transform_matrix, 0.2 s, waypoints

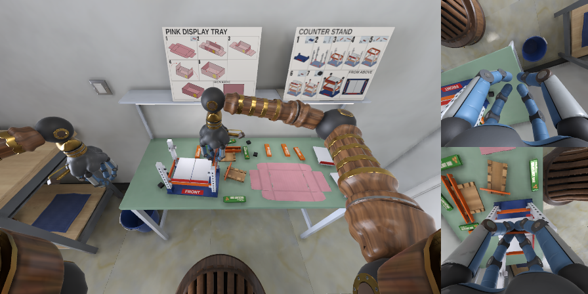R 566 27 237, -2 0 -100, -58 82 1, 8, tips 0 -13 178, 14 -1 178, -1 14 179, -15 1 179. L 474 521 187, 0 0 -100, -42 91 1, 22, tips 0 21 179, 21 0 178, 0 -20 179, -21 0 179. Base. Head 0 46. Camera 116 3 764, 69 0 -72, 0 -100 0
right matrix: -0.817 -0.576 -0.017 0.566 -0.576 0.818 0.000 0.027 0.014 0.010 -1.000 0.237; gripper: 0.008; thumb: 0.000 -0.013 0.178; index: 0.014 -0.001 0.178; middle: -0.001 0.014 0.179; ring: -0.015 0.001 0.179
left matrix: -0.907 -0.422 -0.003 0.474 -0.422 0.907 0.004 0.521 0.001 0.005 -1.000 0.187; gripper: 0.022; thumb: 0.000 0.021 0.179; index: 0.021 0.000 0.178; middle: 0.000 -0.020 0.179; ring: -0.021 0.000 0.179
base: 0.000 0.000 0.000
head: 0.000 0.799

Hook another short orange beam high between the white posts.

right matrix: -0.784 -0.620 -0.018 0.567 -0.620 0.784 0.003 0.031 0.013 0.013 -1.000 0.234; gripper: 0.000; thumb: 0.001 -0.007 0.175; index: 0.007 0.003 0.175; middle: 0.002 0.005 0.174; ring: -0.007 -0.003 0.175
left matrix: -0.907 -0.422 -0.003 0.475 -0.422 0.907 0.004 0.521 0.001 0.005 -1.000 0.187; thumb: 0.000 0.021 0.178; middle: 0.000 -0.021 0.179
